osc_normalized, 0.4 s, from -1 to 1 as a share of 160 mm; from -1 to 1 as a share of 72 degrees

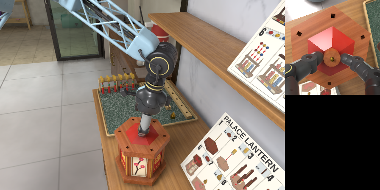R 583 -417 1011, -6 17 -98, 76 64 6, 32, tips 0 -30 175, 30 95 176, 0 25 177, -30 95 176. Base. Camera 174 -806 1533, 59 57 -57, 71 -70 3

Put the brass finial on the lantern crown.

[0.055, 0.021, 0.220, -0.006, -0.004, 0.055, 0.41, 0.000, -0.012, 0.001, 0.000, 0.158, -0.099, 0.000, 0.032, 0.005, 0.000, 0.156, -0.100, 0.000, 0.000, 0.000]
